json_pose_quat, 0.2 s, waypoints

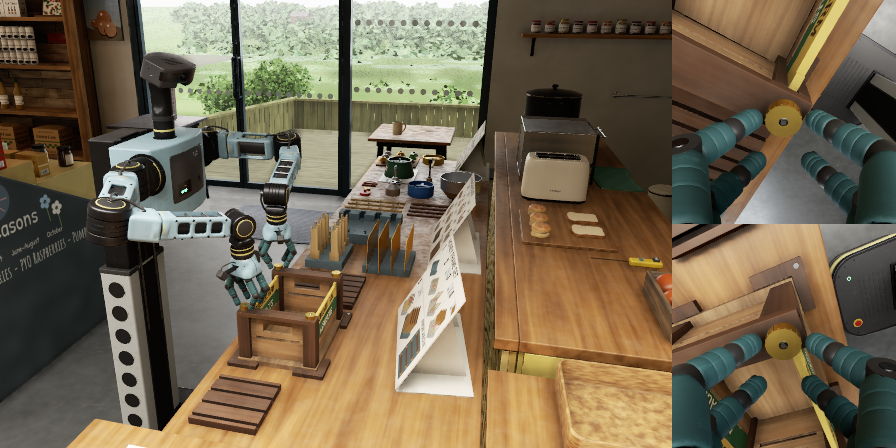R 407 -271 954, 3 8 -100, -93 36 0, 31, tips 18 -24 131, 19 23 131, -19 22 130, -19 -22 131. L 397 -12 952, -4 7 -100, -90 -44 0, 30, tips 18 23 131, 19 -23 131, -19 -22 130, -19 22 130. Base. Camera 949 -1544 1676, -22 91 -35, 97 24 0
{"right": {"position": [0.407, -0.271, 0.954], "rotation": [0.036, -0.564, 0.825, 0.024], "gripper": 0.031, "thumb": [0.018, -0.024, 0.131], "index": [0.019, 0.023, 0.131], "middle": [-0.019, 0.022, 0.130], "ring": [-0.019, -0.022, 0.131]}, "left": {"position": [0.397, -0.012, 0.952], "rotation": [0.021, -0.849, 0.527, 0.036], "gripper": 0.030, "thumb": [0.018, 0.023, 0.131], "index": [0.019, -0.023, 0.131], "middle": [-0.019, -0.022, 0.130], "ring": [-0.019, 0.022, 0.130]}, "base": [0.000, 0.000, 0.000]}

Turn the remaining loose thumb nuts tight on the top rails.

{"right": {"position": [0.395, -0.270, 0.953], "rotation": [0.027, -0.804, 0.593, 0.035], "index": [0.019, 0.024, 0.131], "middle": [-0.019, 0.023, 0.131], "ring": [-0.019, -0.023, 0.131]}, "left": {"position": [0.389, -0.020, 0.952], "rotation": [0.009, -0.974, 0.222, 0.042], "gripper": 0.031, "thumb": [0.018, 0.024, 0.131], "middle": [-0.019, -0.023, 0.131], "ring": [-0.019, 0.023, 0.131]}}
